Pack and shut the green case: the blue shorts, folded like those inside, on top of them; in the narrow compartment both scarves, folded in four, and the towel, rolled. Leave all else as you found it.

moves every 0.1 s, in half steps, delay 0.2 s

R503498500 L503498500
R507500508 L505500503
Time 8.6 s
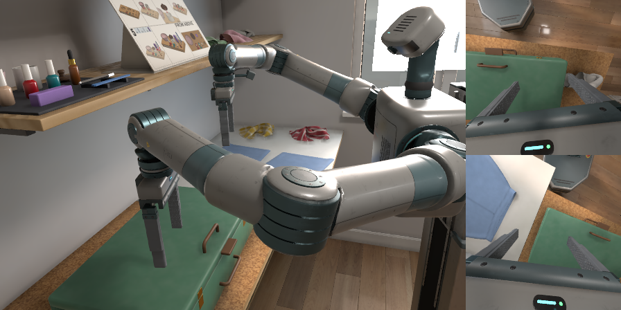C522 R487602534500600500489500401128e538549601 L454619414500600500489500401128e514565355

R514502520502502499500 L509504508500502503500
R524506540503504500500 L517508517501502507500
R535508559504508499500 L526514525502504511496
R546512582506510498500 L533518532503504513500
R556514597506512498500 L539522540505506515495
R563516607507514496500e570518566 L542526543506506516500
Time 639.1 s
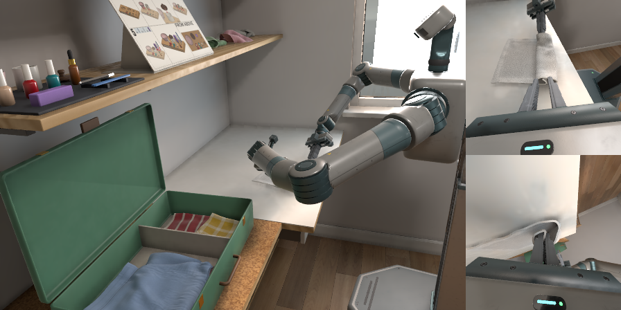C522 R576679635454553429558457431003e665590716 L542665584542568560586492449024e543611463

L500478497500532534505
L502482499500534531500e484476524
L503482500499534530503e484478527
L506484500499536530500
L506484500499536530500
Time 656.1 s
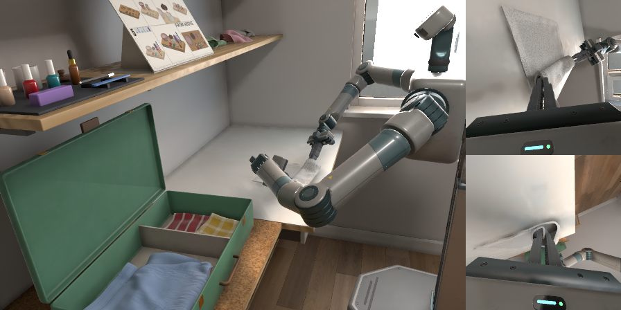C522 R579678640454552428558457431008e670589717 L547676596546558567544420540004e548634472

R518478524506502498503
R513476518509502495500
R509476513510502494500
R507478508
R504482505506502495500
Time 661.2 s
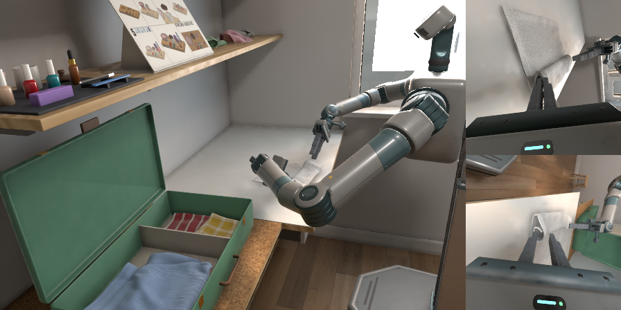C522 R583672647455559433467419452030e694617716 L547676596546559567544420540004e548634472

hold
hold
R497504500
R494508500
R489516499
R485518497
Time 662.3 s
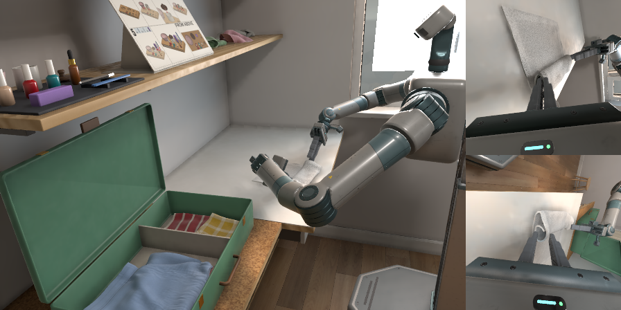C522 R579675645455558433470419450030e691620715 L547676596546559567544420540004e548634472

R479500466
R485500473e470500496
R489498478
hold
hold
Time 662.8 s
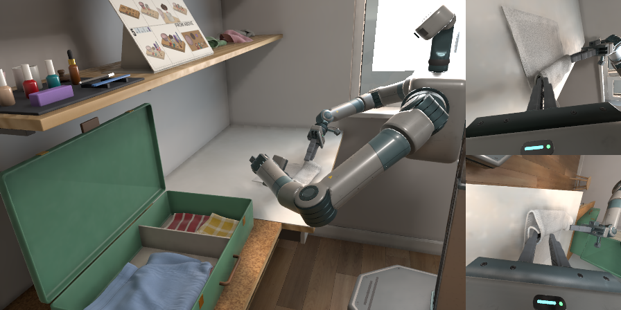C522 R575676639455559433470419450030e684622714 L547676596546559567544420540004e548634472

hold
hold
R502498499500500500497
hold
R502498499500500500491
hold
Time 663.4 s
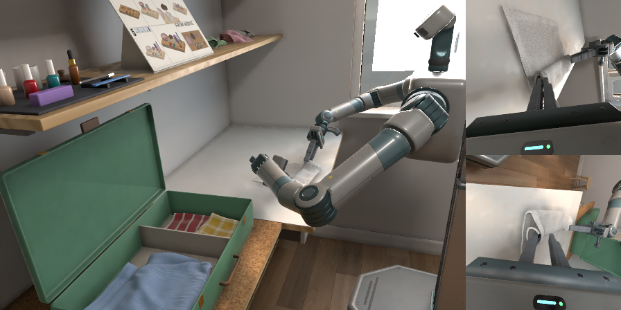C522 R574676638455559433470419450027e683622714 L547676596546558567544420540004e548634472

R502498499500500500491
hold
R502498499500500500496
hold
R500498500501500502497
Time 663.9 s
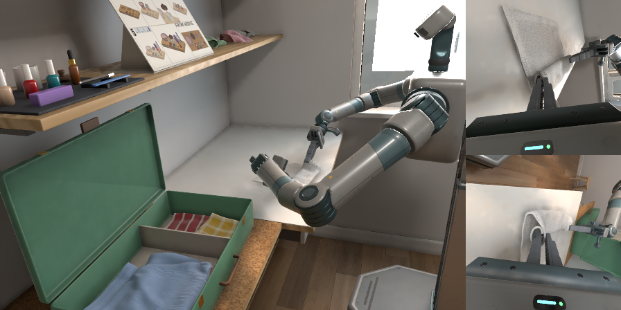C522 R574676638455559433470419450005e683622714 L547676596546558567544420540004e548634472

hold
hold
hold
R500488500498498501500 L500488500502498499500
R498474501495498504500 L497474503502496496500
R495454504492498507500 L494454505505494490500e493488498
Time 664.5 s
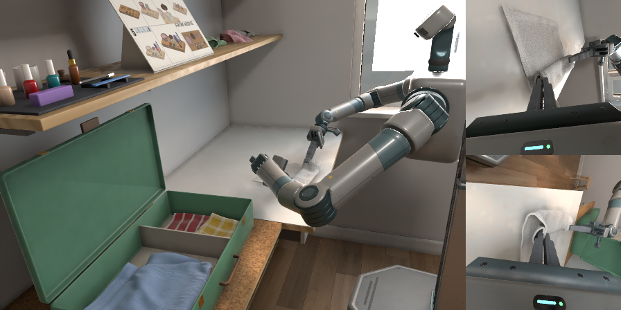C522 R574676638454559433470419449004e683622714 L547676596546558567544420540004e548634472

R492438507489498509500 L488438508507492486500
R487424509485496510500 L485426510508490482500
R484418511482498510500 L482418513509488477500
R479414513475500505500 L480416514508488472500
R478416514473504499500 L479416515507488471500
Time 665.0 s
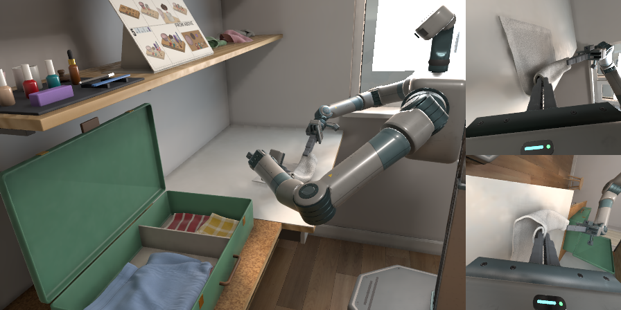C522 R572666639453552429475415454004e684621714 L545666597547552571535415539004e547632471

R476420515471506493500 L479420515505488469500e487488516
R476422515471508491500 L477422517502488469500
R475426516471508491500e484494500 L476426515502488469500
R473426518471510491500 L475428516502488469500
R473430518470510489500 L476430518504488468500
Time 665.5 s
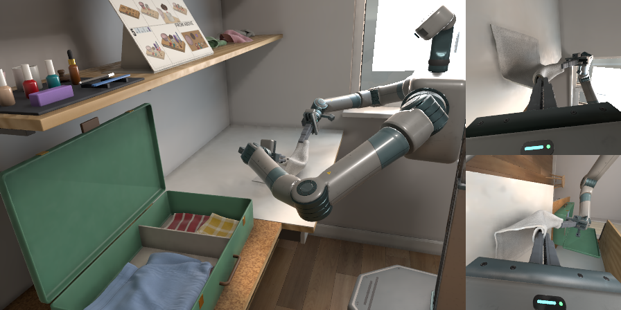C522 R568651642452540422471409471004e683621714 L541651600550540577515409538004e545630472

R473432518470510489500 L476432518504488468500
R475436516470508489500 L477436517502490469500
R476440515471508488500 L479438515500490469500
R478442514473508487500 L480442514497490469500e489488520
R479444513474506482500 L482444513494492468500e486480520
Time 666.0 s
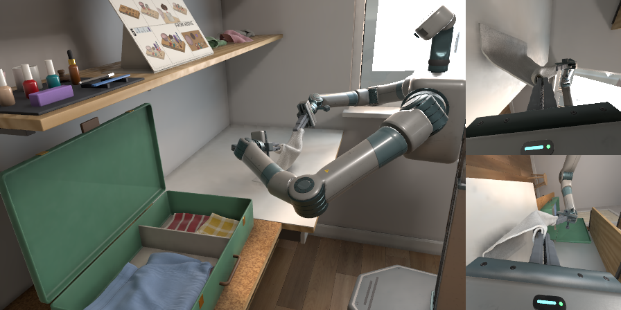C522 R562638646450528418463408491004e681620714 L535638604551528581492407537004e544629476

R479446513476506478500 L481448511492492470500
R481448511478506477500 L482448510490494469500
R480448514478506477500 L482450510490494469500
R482450513478506477500 L484450511490494469500
R482450513476504478500 L484450511490492469500
